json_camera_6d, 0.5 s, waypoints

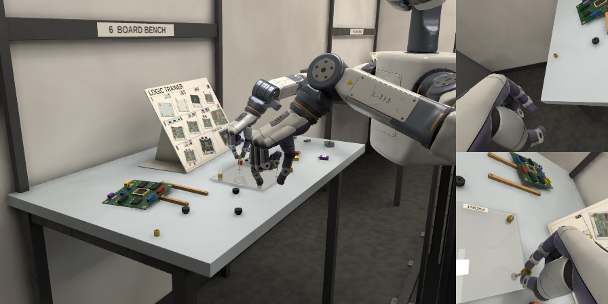R 36 8 1389, 0 96 27, -91 11 -39, 1, tips 15 34 124, 17 56 126, 7 45 63, -10 43 55, -22 42 51. L 82 51 827, 0 96 27, 100 -1 3, 13, tips 15 -27 124, 15 -67 126, 6 -44 74, -10 -41 66, -21 -39 60. Base. Camera 433, 0 -96 -27
{"right": {"position": [0.036, 0.008, 1.389], "rotation": [0.409, 0.245, -0.879, -0.913, 0.114, -0.393], "gripper": 0.001, "thumb": [0.015, 0.034, 0.124], "index": [0.017, 0.056, 0.126], "middle": [0.007, 0.045, 0.063], "ring": [-0.010, 0.043, 0.055], "little": [-0.022, 0.042, 0.051]}, "left": {"position": [0.082, 0.051, 0.827], "rotation": [-0.033, -0.272, 0.962, 0.999, -0.013, 0.031], "gripper": 0.013, "thumb": [0.015, -0.027, 0.124], "index": [0.015, -0.067, 0.126], "middle": [0.006, -0.044, 0.074], "ring": [-0.010, -0.041, 0.066], "little": [-0.021, -0.039, 0.060]}, "base": [0.000, 0.000, 0.000]}

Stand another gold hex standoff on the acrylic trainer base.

{"right": {"position": [0.035, 0.017, 1.392], "rotation": [0.408, 0.245, -0.879, -0.913, 0.114, -0.392], "gripper": 0.000, "thumb": [0.017, 0.045, 0.121], "index": [0.018, 0.045, 0.121], "middle": [0.007, 0.045, 0.063], "ring": [-0.010, 0.044, 0.055], "little": [-0.021, 0.042, 0.051]}, "left": {"position": [0.082, 0.051, 0.827], "rotation": [-0.033, -0.272, 0.962, 0.999, -0.013, 0.030], "gripper": 0.013, "thumb": [0.015, -0.026, 0.124], "index": [0.015, -0.067, 0.126], "middle": [0.006, -0.044, 0.074], "ring": [-0.010, -0.040, 0.065], "little": [-0.022, -0.039, 0.059]}, "base": [0.000, 0.000, 0.000]}
